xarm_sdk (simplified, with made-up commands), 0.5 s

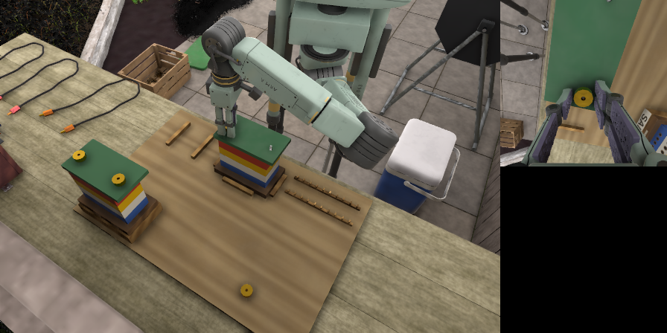R 469 -208 176, 0 0 -100, 99 -12 0, 34. Base. Camera 1076 -22 824, -59 -13 -80, -21 98 0
arm.set_servo_cartesian([469.4, -207.8, 176.1, -179.8, -0.1, 83.3])
arm.set_gripper_position(240)
base.move(0.0, 0.0, 0.0)

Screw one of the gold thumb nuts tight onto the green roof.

arm.set_servo_cartesian([469.2, -208.0, 176.1, -179.8, -0.1, 103.6])
base.move(-0.2, -0.1, 0.0)
